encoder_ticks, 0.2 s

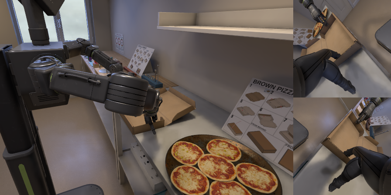R joints 95 59 -120 115 83 -37 -29, 453 -192 904, 17 -20 -96, 17 97 -17, 81, tips 13 -11 103, 20 90 104, 5 91 105, -9 33 55, -18 33 50. L joints 96 61 -121 115 85 -37 -31, 452 205 904, 17 20 -96, -17 97 18, 81, tips 13 10 103, 20 -90 104, 5 -91 105, -8 -34 55, -18 -33 50. Torso joints 756. Base. Camera 133 -840 1380, 38 83 -40, 91 -41 0
3127,2720,688,3360,2997,1629,1716,81,13,-11,103,20,90,104,5,91,105,-9,33,55,-18,33,50,3140,2738,673,3359,3014,1629,1691,81,13,10,103,20,-90,104,5,-91,105,-8,-34,55,-18,-33,50,756,0,0,2048

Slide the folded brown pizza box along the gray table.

3118,2696,705,3293,3060,1627,1647,81,12,-11,103,20,87,105,6,90,105,-9,33,55,-18,33,50,3134,2698,684,3303,3055,1633,1661,81,13,11,104,20,-87,106,5,-88,105,-9,-34,55,-18,-33,50,756,0,0,2048
